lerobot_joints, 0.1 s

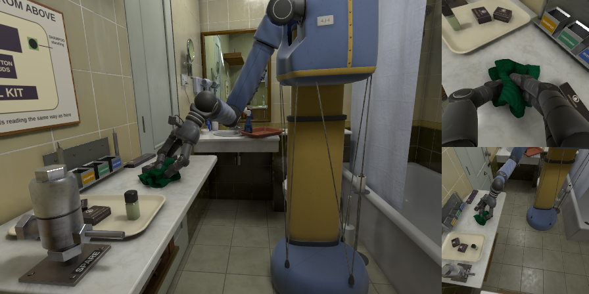R joints -8 27 14 109 -6 -75 134, 664 -664 32, 44 -47 -76, -67 -74 6, 11, tips 0 -29 174, 15 -3 175, -15 13 174. Torso joints 941. Base. Camera 1367 -398 254, -97 -12 -21, -11 99 -4
{"j1.pos": -8.0, "j2.pos": 27.0, "j3.pos": 13.9, "j4.pos": 108.8, "j5.pos": -6.3, "j6.pos": -74.9, "j7.pos": 134.1, "grip.pos": 7, "thumb_x.pos": 0.0, "thumb_y.pos": -28.6, "thumb_z.pos": 174.4, "index_x.pos": 15.2, "index_y.pos": -3.0, "index_z.pos": 175.0, "middle_x.pos": -15.2, "middle_y.pos": 13.2, "middle_z.pos": 173.7, "t1.pos": 941.5, "forward.pos": 0.0, "left.pos": 0.0, "turn_left.pos": 0.0}

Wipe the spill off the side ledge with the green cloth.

{"j1.pos": -12.0, "j2.pos": 25.3, "j3.pos": 17.2, "j4.pos": 113.6, "j5.pos": -7.2, "j6.pos": -76.8, "j7.pos": 134.3, "grip.pos": 0, "thumb_x.pos": 0.0, "thumb_y.pos": -13.3, "thumb_z.pos": 169.1, "index_x.pos": 15.2, "index_y.pos": -15.3, "index_z.pos": 169.0, "middle_x.pos": -15.2, "middle_y.pos": 9.2, "middle_z.pos": 172.1, "t1.pos": 941.2, "forward.pos": 0.1, "left.pos": 0.0, "turn_left.pos": 0.0}
